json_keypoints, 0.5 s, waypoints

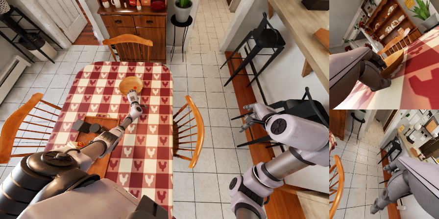R 522 -203 1167, 0 0 -100, 100 0 0, 96, tips 15 -12 123, 26 105 124, 5 106 125, -16 106 122, -40 102 103. L 517 509 782, 43 48 -77, -51 -58 -64, 26, tips 15 -27 124, 22 -67 125, 5 -68 126, -13 -68 122, -33 -69 109. Base. Head 30 67. Camera 210 29 1632, 34 20 -92, 50 -87 0
{"right": {"points": [521.8, -203.4, 1287.4, 463.7, -203.4, 1167.4, 579.7, -203.4, 1167.4], "thumb": [15.1, -12.1, 123.1], "index": [25.9, 105.5, 124.4], "middle": [5.0, 106.3, 125.3], "ring": [-16.1, 106.2, 121.7], "little": [-39.7, 102.0, 103.2]}, "left": {"points": [466.0, 451.5, 873.9, 505.6, 495.4, 766.9, 529.0, 522.0, 796.4], "thumb": [15.1, -26.6, 124.1], "index": [22.3, -67.4, 125.3], "middle": [5.0, -68.1, 125.8], "ring": [-12.7, -68.4, 121.8], "little": [-32.7, -68.9, 109.3]}, "base": [0.0, 0.0, 0.000], "head": [0.523, 1.169]}

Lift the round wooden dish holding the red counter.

{"right": {"points": [521.7, -203.5, 1287.6, 463.7, -203.5, 1167.6, 579.7, -203.5, 1167.6], "thumb": [15.0, -12.0, 123.1], "index": [25.9, 105.4, 124.4]}, "left": {"points": [471.4, 458.0, 874.0, 510.5, 501.4, 766.6, 534.8, 529.0, 797.2], "thumb": [15.1, -25.6, 124.1], "index": [22.2, -67.6, 125.4], "middle": [5.0, -67.8, 126.1], "ring": [-13.0, -67.7, 121.8], "little": [-32.4, -68.4, 109.3]}, "head": [0.522, 1.167]}
